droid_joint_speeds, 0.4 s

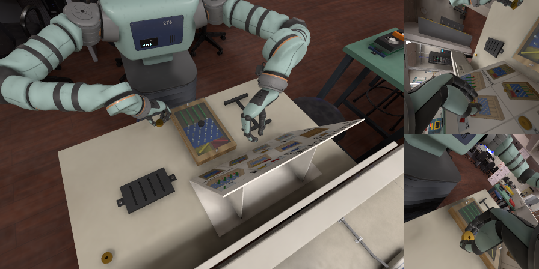R joints 85 65 -66 116 134 -72 -25, 427 -90 95, 0 -1 -100, -31 95 -1, 18, tips 13 22 104, 18 51 106, 4 54 105. L joints 90 57 -48 90 103 -77 -10, 650 124 225, 46 12 -88, -26 96 0, 14, tips 12 -26 105, 18 -52 105, 4 -52 105. Torso joints 148. Base. Camera 868 -126 653, -51 23 -83, 35 93 4

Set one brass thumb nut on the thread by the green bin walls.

[0.11, -0.46, -0.06, -0.04, 0.08, -0.21, -0.15, 0.96, 0.000, 0.000, 0.000, 0.000, 0.000, 0.000, 0.000, 0.000, 0.000, 0.00, 0.00, 0.00, 0.00, 0.00, 0.00, 0.00, 0.84, 0.000, 0.000, 0.000, 0.000, 0.000, 0.000, 0.000, 0.000, 0.000, 0.000, 0.000, 0.000, 0.000]
